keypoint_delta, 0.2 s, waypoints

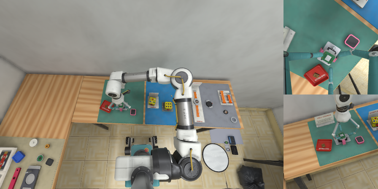R -157 871 287, 0 100 0, 2 0 -100, 56, tips 0 -35 179, 30 17 178, -30 17 179. Camera 913, 0 92 40, 100 0 0

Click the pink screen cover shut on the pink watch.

R533499482488500494516500506t500500500i500500500m500501500
